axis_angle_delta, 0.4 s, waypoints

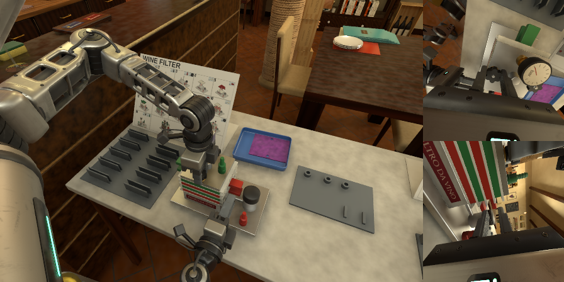R 426 80 96, 86 51 0, 1 0 100, 21. L 390 167 150, 0 0 -100, 81 58 0, 29. Base. Camera 192 -179 662, 40 59 -70, 82 -57 -1

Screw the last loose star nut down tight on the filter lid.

right position: 0.0 0.0 0.0
left position: 0.0 0.0 0.0; gripper: 4.4
base: 0.0 0.0 0.0
